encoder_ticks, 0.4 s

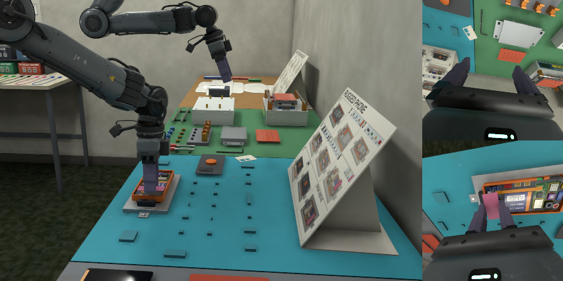R joints -31 39 -40 111 -4 -67 54, 107 -218 58, 0 -8 -100, -6 100 -8, 29. L joints -41 -3 3 139 -8 -79 3, 276 248 256, 34 0 -94, 0 100 0, 94. Torso joints 743. Base. Camera 313 -1079 458, -6 95 -31, 100 7 1
1693,2490,1592,3313,1999,1288,2661,29,1587,2015,2086,3634,1960,1154,2084,94,743,0,0,2048

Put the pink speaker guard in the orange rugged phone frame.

1699,2488,1556,3302,2058,1292,2671,26,1587,2011,2088,3634,1959,1154,2082,94,743,0,0,2048
